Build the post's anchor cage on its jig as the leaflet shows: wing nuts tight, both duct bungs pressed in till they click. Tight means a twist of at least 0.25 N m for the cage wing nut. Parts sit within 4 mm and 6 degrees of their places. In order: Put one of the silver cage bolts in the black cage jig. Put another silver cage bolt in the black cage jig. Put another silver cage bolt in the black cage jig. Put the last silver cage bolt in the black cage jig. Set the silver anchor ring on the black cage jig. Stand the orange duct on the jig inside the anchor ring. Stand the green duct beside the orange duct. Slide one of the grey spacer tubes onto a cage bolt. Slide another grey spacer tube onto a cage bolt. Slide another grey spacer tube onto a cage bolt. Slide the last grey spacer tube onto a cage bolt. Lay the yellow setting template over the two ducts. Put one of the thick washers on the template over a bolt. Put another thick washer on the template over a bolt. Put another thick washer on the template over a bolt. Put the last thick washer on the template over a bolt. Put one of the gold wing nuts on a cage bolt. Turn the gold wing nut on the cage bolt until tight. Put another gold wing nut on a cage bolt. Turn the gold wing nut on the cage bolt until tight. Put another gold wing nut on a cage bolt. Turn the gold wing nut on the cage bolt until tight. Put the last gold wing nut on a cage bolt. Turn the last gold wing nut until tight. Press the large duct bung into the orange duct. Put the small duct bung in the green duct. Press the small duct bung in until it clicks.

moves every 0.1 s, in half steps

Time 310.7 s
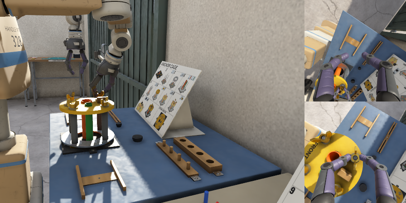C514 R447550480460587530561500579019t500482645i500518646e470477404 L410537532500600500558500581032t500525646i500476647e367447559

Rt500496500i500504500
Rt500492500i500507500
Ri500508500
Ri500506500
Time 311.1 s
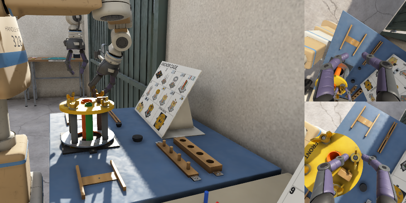C514 R446550480460587530561500579033t500474646i500525646e470477404 L410537532500600500558500581032t500525646i500476647e367447559

R499494499i500502500 Lt500506500i500494500
R500474497 Lt500508500i500492500
R500454494501498499500 L500496494
R502444486500488497500 L510488480500502500500
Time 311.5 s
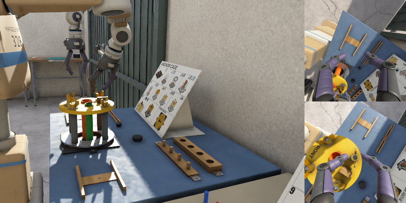C514 R447544480460587530560499580035t500474646i500526646e470474404 L410536531500600500558500581046t500532646i500469647e367447559

R505444470497474495500 L524480460500506500500
R515452444494460492500 L543484436501510499500
R523460419494446489500 L560494411501516499500e587480441
R529472400495432485500 L570504396500520500500e600488426
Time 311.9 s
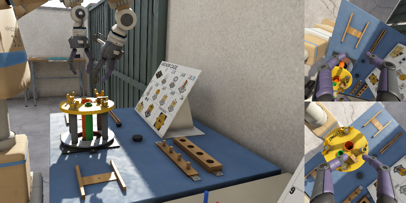C514 R451535467460590514531499595035t500474646i500526646e468462403 L421535517500600501565499576048t500533646i500468647e380443550

R530482390496422480500 L573510391500522500500e600500417
R529490389497416479500e479434484 L572514388499522499500e594510412
R526494392500414479500e480438477 L571516389499522499500e585516407
R525498394503414479500 L569516395499520499500e573520405
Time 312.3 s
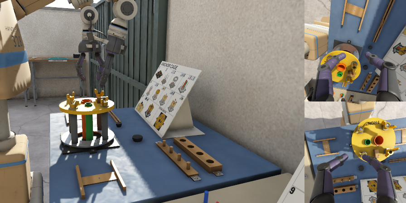C514 R458533444473596493471498596035t500474646i500526646e465449397 L436538494499600501577500564048t500533646i500468647e400443531

R526500392504414480500 L564516407499518499500
R527502393509414481500 L548510430500512497500
R527504393512414484500 L531506453500508497500
R527504391513418488500 L514502478
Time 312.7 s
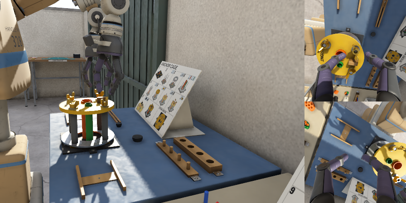C514 R465534421492599490420499560035t500474646i500526646e465440381 L446541480499600501582500558048t500533646i500468647e409447516

R527504391515422489500 L504500493
R525506396514432491500
R523506408511444494500e503534382
R517504432507462498500e504542410
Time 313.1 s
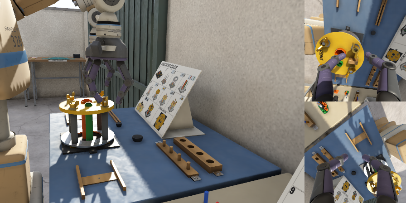C514 R471536400500600499402500517035t500474646i500526646e465442354 L446541480500600500582500558048t500533646i500468647e410448515

R511502454504476498500e499530441
R503498479501488499500e497512476
R500496494499496499500e501504496
hold
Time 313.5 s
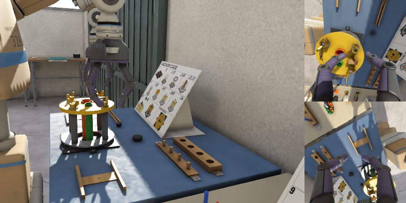C514 R472537395500600501400500509035t500474646i500526646e464446345 L446541480500600500582500558048t500533646i500468647e409447515

hold
hold
hold
hold
hold
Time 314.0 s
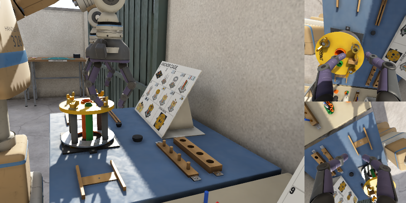C514 R472537395500600500400500510035t500474646i500526646e464446345 L446541480500600500582500558048t500533646i500468647e410447515

R495496506
hold
hold
hold
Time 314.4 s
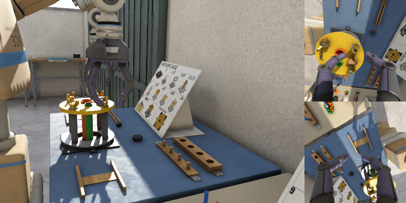C514 R472536396500600500400500510035t500474646i500526646e465446346 L446541480500600500582500558048t500533646i500468647e410447515

L497512500
L497524500
L496528502
L496524507
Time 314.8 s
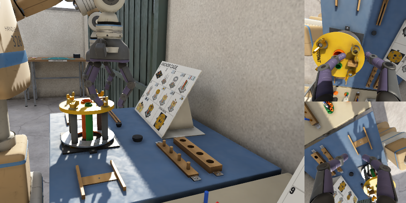C514 R472537396500600500400500510035t500474646i500526646e465446346 L446545480500600500582500558048t500533646i500468647e411450515

L495514527
L497504551
L511500557
L528498546
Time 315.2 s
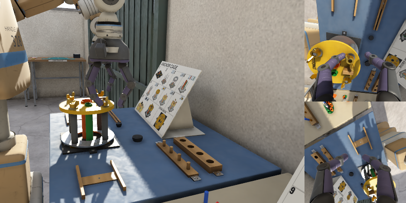C514 R472536396500600500400500510035t500474646i500526646e465446346 L447548488500600500582500558049t500533646i500466647e410452521

L547496525
L554498502i500504499
L547498477
L531498458i500506499
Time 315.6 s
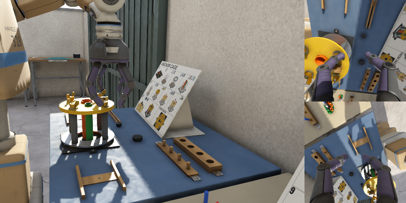C514 R472537396500600500400500510035t500474646i500526646e465446346 L458548490499600500582500558050t500533646i500465647e413454514

L508498448
L485498444i500504500
L462500456e497492495
L446500476i500498501e492488515
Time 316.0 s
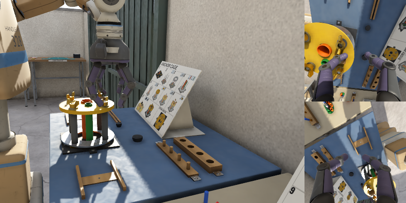C514 R472537396500600500400500510035t500474646i500526646e465446346 L457548479500600501582500558042t500533646i500474646e414454508

L439498502i500495501e488488535
L446498525i500494501e486490546
L463500545i500494501e485494548
L485500556i500494501e485496541
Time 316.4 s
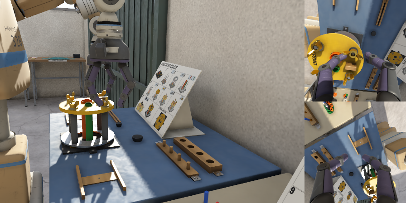C514 R472536396500600500400500510035t500474646i500526646e465446346 L447548483501600500582499558046t500533646i500469647e411452517

L510498555
L533498545
L547498523i500501499
L554498500i500504499
